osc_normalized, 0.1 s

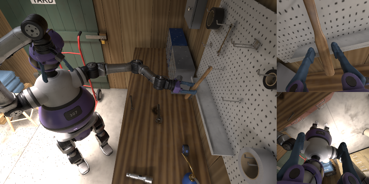R 308 8 640, 0 0 -100, 0 -100 0, 100. L 662 613 419, 70 70 -16, 71 -71 -1, 50. Camera 945 -69 1061, -53 46 -71, 66 75 -1

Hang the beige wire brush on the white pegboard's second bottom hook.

[0.000, 0.000, 0.000, 0.000, 0.000, 0.000, -1.00, -0.029, -0.024, 0.005, 0.000, 0.000, 0.000, -0.79]
